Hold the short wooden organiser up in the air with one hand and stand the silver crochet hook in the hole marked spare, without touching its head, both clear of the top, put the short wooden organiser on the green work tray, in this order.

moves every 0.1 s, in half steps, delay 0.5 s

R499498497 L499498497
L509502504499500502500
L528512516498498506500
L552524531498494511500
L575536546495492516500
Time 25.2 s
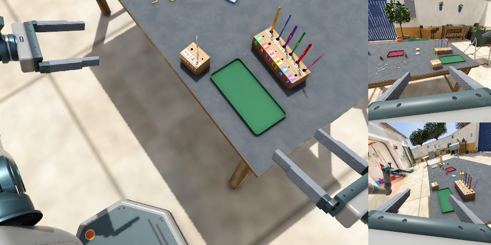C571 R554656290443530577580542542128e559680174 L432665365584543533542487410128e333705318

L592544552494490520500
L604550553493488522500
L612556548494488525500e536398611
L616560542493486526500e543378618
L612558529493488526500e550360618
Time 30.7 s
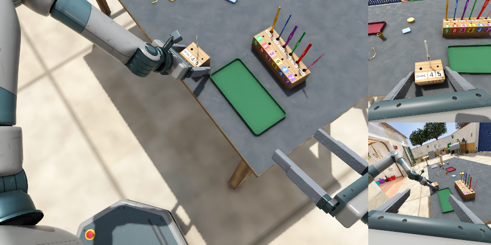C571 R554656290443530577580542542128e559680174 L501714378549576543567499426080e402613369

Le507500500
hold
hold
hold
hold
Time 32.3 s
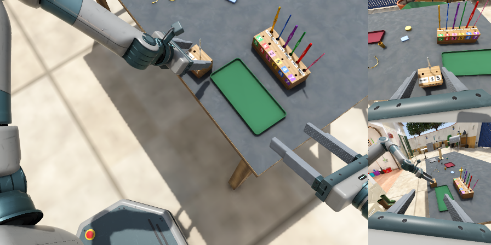C571 R551660298448545573585534540084e560673182 L506700373553576538559500419074e402601366

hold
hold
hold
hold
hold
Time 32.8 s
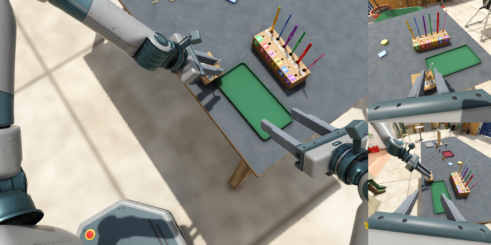C571 R548665308457561566590522538073e560665191 L518697359560576524536500407000e410597364

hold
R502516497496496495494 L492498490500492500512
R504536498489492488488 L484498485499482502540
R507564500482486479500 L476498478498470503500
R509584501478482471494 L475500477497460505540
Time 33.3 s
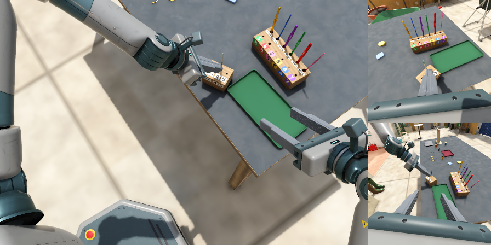C571 R548665308458562567590521537073e560665191 L518697359561576523536500407000e410597364

R513598501474480467500 L477500476497454505530
R516606501471480464493 L481502478496450507533
R517608499469480463500 L488504482496448507500
R517608499469478463494 L490506486494448506529
R518604498471478464500 L495506490497450505500
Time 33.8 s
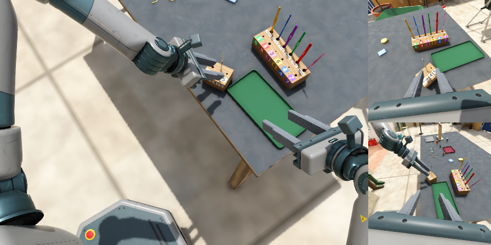C571 R549673308460570559590516541055e560663194 L515697356556577530547500412067e412597363

R517598499472480465494 L498506492497452505500
R516580498478484471500 L500504493497460505500
R511560498482488479500 L502504494498468503500
R507536497490492486500
hold
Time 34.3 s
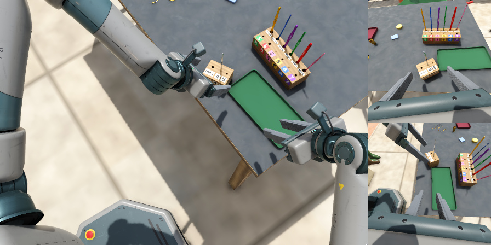C571 R552692309470586540586506551042e557660203 L513698354542580543572499431128e425595360

hold
hold
hold
hold
hold
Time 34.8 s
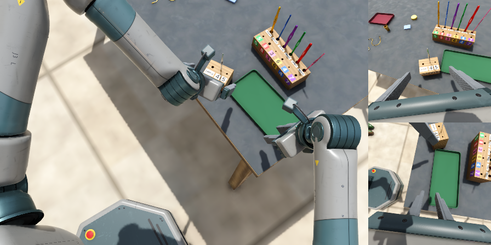C571 R555706309481595526581500559036e554659209 L513699353529582550586500449128e435594356

R498496496
hold
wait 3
R499510502 L505514510503500499500
R497524505500500500494 L511534524507500497488
R493538510 L518552535509500494500
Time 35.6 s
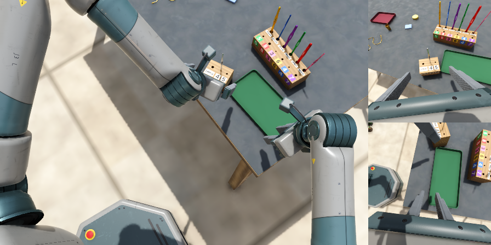C571 R554706309482595525581500559036e554659209 L513699353529582550586500449128e435594356

R492544512500500500492 L523562541512500493488
R492542512 L523558538512500493500
R493534510 L518550531510500495500
R497522505500500500500 L513530520
hold
hold
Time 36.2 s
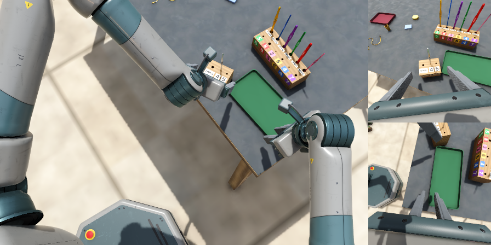C571 R554711310482595525581500559024e553661210 L515706358531579553586500450104e438599357

R498500496500500500476 L500498500501500498460
L498498499501500498460
L498500499501500498460
R499498497 L499500497500500500460
L499500497500500500490
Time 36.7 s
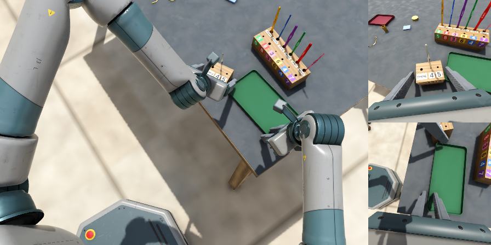C571 R553716312482595525581500559024e552664212 L518713362532576556586500450104e441605358

L499500497500500500490
L499500497500500500490
hold
hold
R498498499
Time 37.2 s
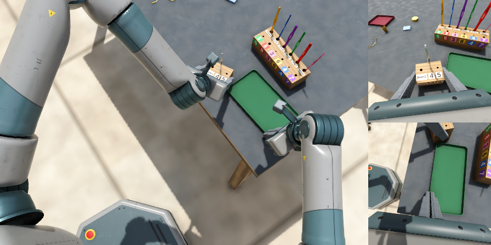C571 R553716312481595525581500559002e552664212 L518713362533576556586500450080e441605358

hold
hold
L499474497e497480493
L499448497500504500500e484462492
R499498497 L504420493500516500500
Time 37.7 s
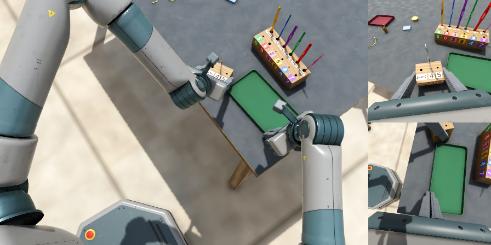C571 R553716312481595525581500559002e552664212 L518713362533576556586500449080e441606358

R497498498 L505410489500530500500
R484498506 L507420485500542500500
R468498517500502500500 L510436485500548500500
R454498527500504500500 L511454483501552498500
R448498533500506500500 L511466483501554498500
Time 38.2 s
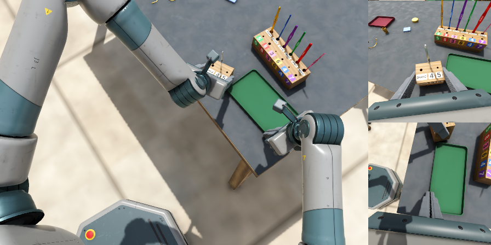C571 R553716312481595525581500559002e552664212 L519707362534576555585500447080e439601358

R445498534 L509474482501552498500
R445498534500506500500 L509478482500550500500
R447498530 L508482484500542500500
R454498527500504500500e476506534 L505488489500532500500
R466498519e480506527 L504490491501520498500
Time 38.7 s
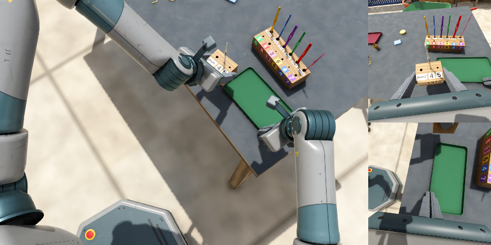C571 R548716316482595525582500558002e550664215 L520696360549576542565500424080e424595360

R482498510501502498500
hold
hold
R498498496500500500500
hold
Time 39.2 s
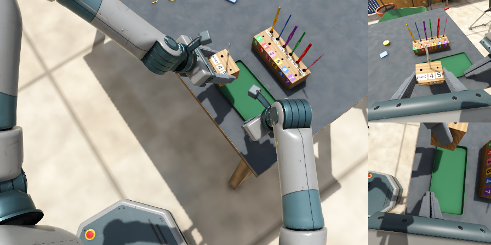C571 R538716322483595525583501555002e546665221 L522693358559576527542500409080e415594361

R498498496500500500528
hold
R499498497
hold
R499494497
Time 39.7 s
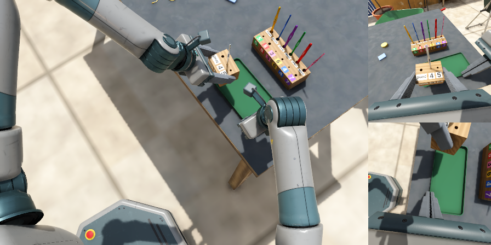C571 R537716323483595526584500555002e546665221 L522693357560576526541500409080e414594361

R502474494 L507498485500508500500
R505448489 L517498473500518500500e523490491
R510418488503502502503 L532496454500530500500e532484487
R513394487508506505505 L543494440500540500500
R516372494517512511500 L550494430500546500500
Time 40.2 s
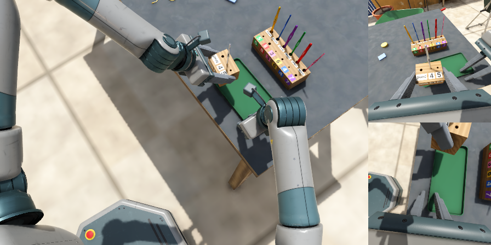C571 R537716323483595526584500555030e546665221 L522693357560576526541500409080e414594361

R519358500525516513500 L554496428500550500500e549492484
R516354508528520516500 L552496427500550500500e551494483
R517358511530520517505 L550496430500546500500e554492480
R514380511526518515500 L541494441501540498500e554484475
R512406508521514511500 L532494454501530498500e548482477
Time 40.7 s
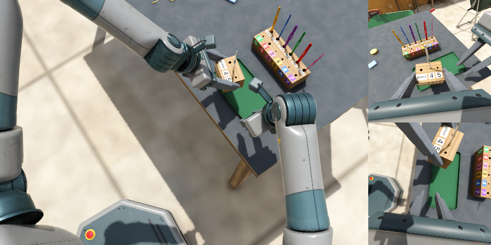C571 R539701321482594530585500552035e549658218 L528693349563576514522500403080e419591359

R508440503 L520494470e535486482
R502468501507504504500 Le525492487
hold
L498498496500502500500
hold
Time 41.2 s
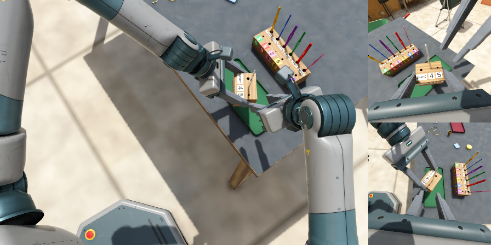C571 R543676324478585548591500541040e554652213 L537693337565576495493500400080e428588355

hold
hold
hold
hold
R493504510
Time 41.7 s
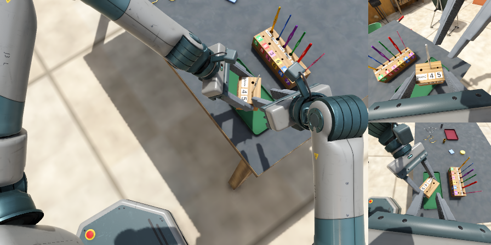C571 R543673324478583551592500540040e554651212 L538692336565576493489500401080e430587354

R488510523502500501495
R482516536
R478518541501500498496
R480516539501500498500
R481514537501500498495
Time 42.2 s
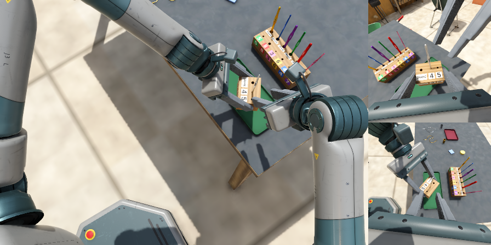C571 R543673324478583551592500540040e554651212 L538692336564576493489500401080e430586354

R485512531
R487512525
R490506515
hold
hold
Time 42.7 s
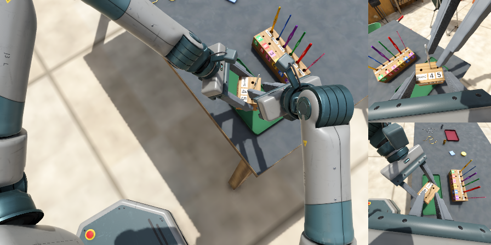C571 R540676332478583551592500540026e550652218 L538692336564576493489500401080e430586354

R498498499502500501474
hold
hold
hold
hold
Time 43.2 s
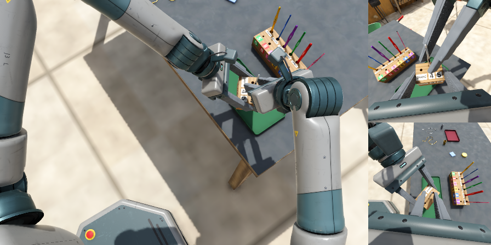C571 R538678336478583551592500540026e548652221 L538692336564576493489500401080e430586354

hold
R498480496
R498460496
R498442496
R498434499
R500436504
R500444512
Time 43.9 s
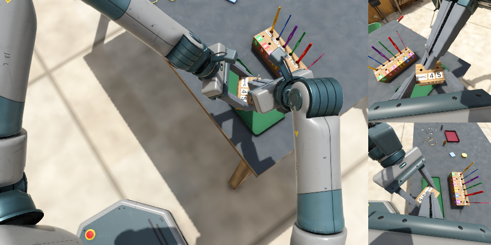C571 R538678336477583552592500540003e548652221 L538692336564576493489500401080e430586354

R502462523
R502482530
R503500533
R502510527501502498500
R501512517
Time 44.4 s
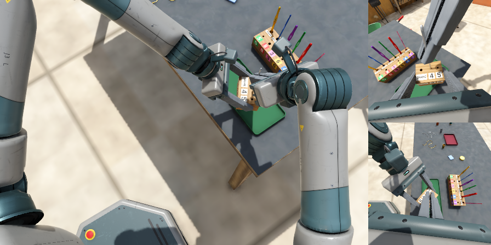C571 R538668336477583551592500540003e548644224 L538692336564576493489500401080e430586354

hold
hold
hold
R499498497
hold
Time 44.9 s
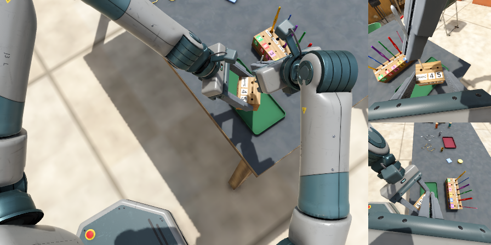C571 R539666342477583552592500540003e544641229 L538693336564576493489500401080e430586354

R499498497
R499504497500498500500
R499512497
R498522496
R498530496
R499536497e496532502
R499540497 Le503506502
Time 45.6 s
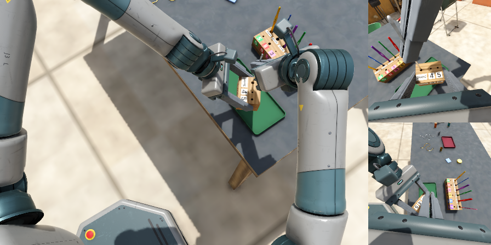C571 R539667343478583552592500540003e544642229 L538692336564576493489500401080e430586354

R498542496
R498538496
R498526496
R500514496499500502500
hold
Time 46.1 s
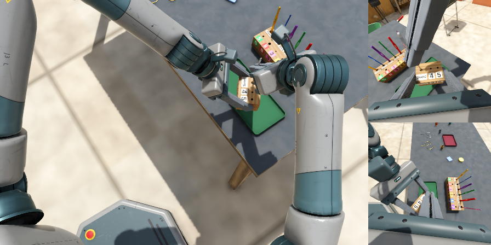C571 R539673343477583552592500540003e544646229 L538692336564576493489500401080e430586353

hold
R498498496 L499496497
hold
R498498496501500498539
hold
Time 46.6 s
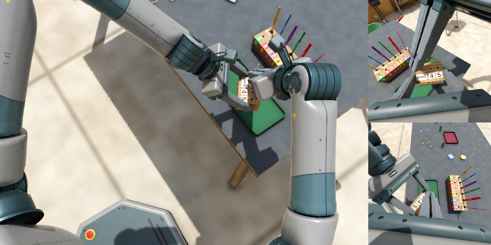C571 R539678343477583551592501540003e544650228 L538693335564576493489500401080e430587354

hold
hold
R502496494
R508488477
R519480455 L498498496500498500500
